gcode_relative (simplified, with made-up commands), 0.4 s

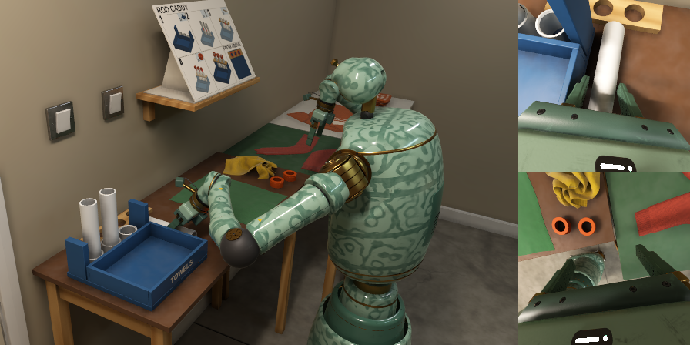R 358 -338 175, 19 1 -98, 1 -100 -1, 110. L 568 296 34, 62 14 -77, 2 -99 -16, 52. Base. Camera -149 1322 805, 37 -83 -42, -90 -43 7

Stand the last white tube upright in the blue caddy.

T2 G91 G1 X1.2 Y0.7 Z-10.9 A0.0 B0.1 C0.5 S51.6
